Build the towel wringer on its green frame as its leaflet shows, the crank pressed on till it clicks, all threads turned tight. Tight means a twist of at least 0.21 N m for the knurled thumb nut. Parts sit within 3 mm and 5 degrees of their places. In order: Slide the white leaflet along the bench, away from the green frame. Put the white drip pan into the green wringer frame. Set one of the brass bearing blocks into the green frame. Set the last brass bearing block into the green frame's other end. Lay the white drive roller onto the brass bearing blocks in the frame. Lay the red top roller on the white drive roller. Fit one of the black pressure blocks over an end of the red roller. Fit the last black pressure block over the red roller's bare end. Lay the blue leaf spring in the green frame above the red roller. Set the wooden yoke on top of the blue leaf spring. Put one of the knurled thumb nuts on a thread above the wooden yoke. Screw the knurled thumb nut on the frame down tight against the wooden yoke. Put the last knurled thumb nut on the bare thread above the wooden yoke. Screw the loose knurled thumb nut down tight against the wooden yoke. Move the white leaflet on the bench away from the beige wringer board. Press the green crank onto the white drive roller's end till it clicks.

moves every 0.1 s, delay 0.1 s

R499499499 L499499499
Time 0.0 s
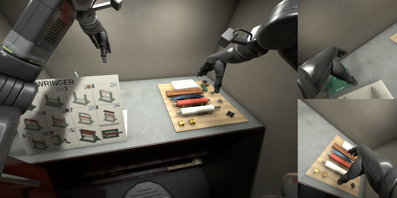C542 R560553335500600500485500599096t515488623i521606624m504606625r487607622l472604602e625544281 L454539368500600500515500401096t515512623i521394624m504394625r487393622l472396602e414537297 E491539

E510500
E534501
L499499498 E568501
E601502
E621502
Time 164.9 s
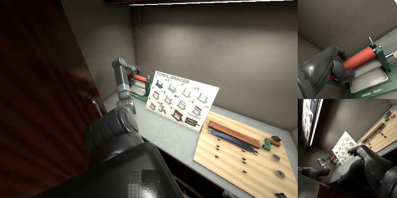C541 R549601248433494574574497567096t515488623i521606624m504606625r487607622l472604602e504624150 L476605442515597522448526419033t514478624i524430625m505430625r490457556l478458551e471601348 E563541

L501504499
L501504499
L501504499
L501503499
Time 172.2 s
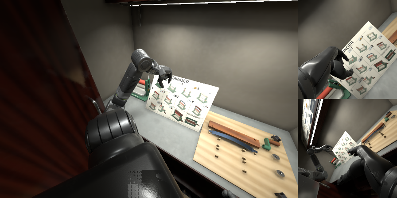C541 R549601248433494574574497567096t515488623i521606624m504606625r487607622l472604602e504625150 L526577373521597515422526442020t515478624i515429625m506456574r490460566l478461560e454600344 E563541

B503498489
B506495477
B510492464
B514489453
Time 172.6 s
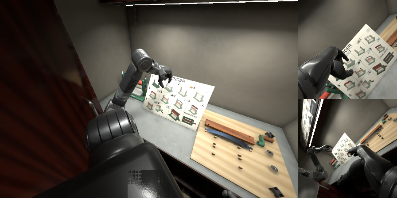C541 R550600248433494574574497567096t515488623i521606624m504606625r487607622l472604602e506625150 L527577373521597515422526442020t515478624i515429625m506456574r490460566l478461560e455600344 E563541

B516486442
B518484434
B520483427
B521482421
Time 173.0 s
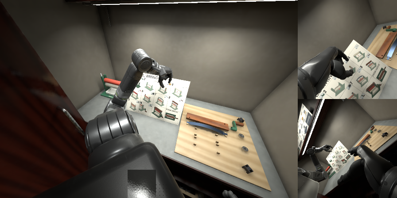C541 R550601248433494574574497567096t515488623i521606624m504606625r487607622l472604602e505625150 L526577373521597515422526442020t515478624i515429625m506456574r490460566l478461560e454600344 E563541

B522480418
B522480417
B522481419
B521482422
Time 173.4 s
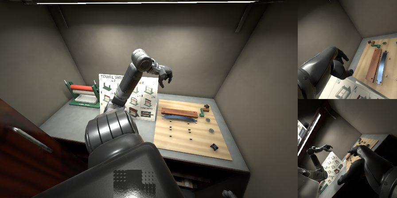C541 R549601248433494574574497567096t515488623i521606624m504606625r487607622l472604602e504625150 L526577373520597515422525442020t515478624i515429625m506456574r490460566l478461560e454600344 E563541

B520482427
B518484434
B515487443
B512489454
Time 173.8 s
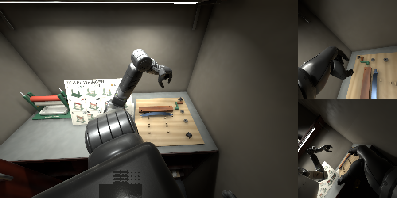C541 R549601248433494574574497567096t515488623i521606624m504606625r487607622l472604602e503625150 L526577373520597515422525442020t515478624i515429625m506456574r490460566l478461560e453600344 E563541

B510492464
B507495477
B503498489
hold
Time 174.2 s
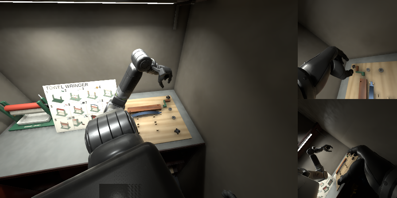C541 R549601248433494574574497567096t515488623i521606624m504606625r487607622l472604602e504625150 L526577373520597515422525442020t515478624i515429625m506456574r490460566l478461560e453600344 E563541

hold
hold
hold
hold
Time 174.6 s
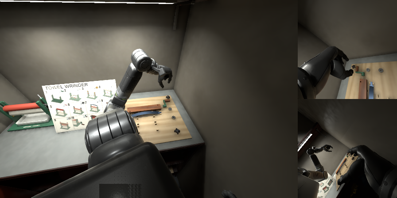C541 R549600248433494574574497567096t515488623i521606624m504606625r487607622l472604602e505625150 L526577373521597515422526442020t515478624i515429625m506456574r490460566l478461560e455600344 E563541

hold
hold
hold
L505510510497500500500
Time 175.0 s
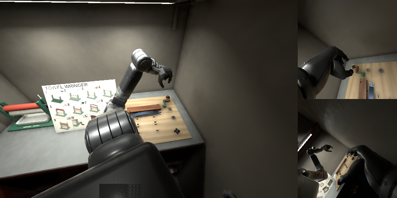C541 R549601248433494574574497567096t515488623i521606624m504606625r487607622l472604602e504625150 L526577373521597515422526442020t515478624i515429625m506456574r490460566l478461560e454600344 E563541

L509522522494500500500
L512534533492500500500
L513539538491501500500
L514541540490501500500
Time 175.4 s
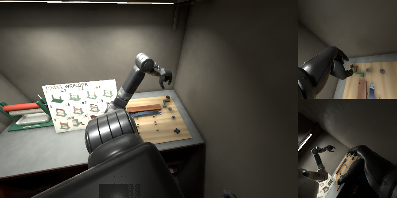C541 R549601248433494574574497567096t515488623i521606624m504606625r487607622l472604602e504625150 L530589384520598505422520440020t515478624i515429625m506456574r490460566l478461560e455603342 E563541

L514541540490500500500
L515541539491500499500
L515542540491500499500
L514541540491500499500
